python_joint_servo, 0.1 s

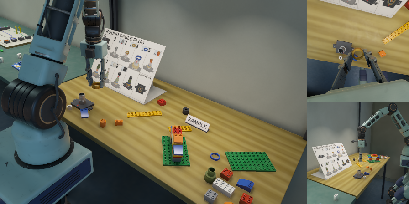R joints -7 31 28 102 -19 51 -158, 458 237 143, 0 0 -100, 37 -93 0, 42. Torso joints 334. Base. Camera -255 -509 661, 73 45 -52, 56 -83 6
arm.servo_j([-0.131, 0.549, 0.487, 1.788, -0.323, 0.883, -2.757])
arm.gripper.move(0.042)
torso.move(0.334)
base.move(0.000, 0.000, 0.000)

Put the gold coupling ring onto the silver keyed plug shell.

arm.servo_j([-0.208, 0.612, 0.526, 1.732, -0.372, 0.900, -2.794])
arm.gripper.move(0.036)
